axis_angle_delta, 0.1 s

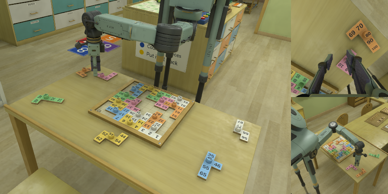R 509 -356 57, -1 1 -100, -89 -46 0, 40. Base. Camera 1390 178 603, -79 -24 -56, -34 94 8

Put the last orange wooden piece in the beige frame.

position: -2.1 -4.7 0.0; rotation: -0.04 -0.03 -1.00 9.5
base: 0.0 0.0 0.0
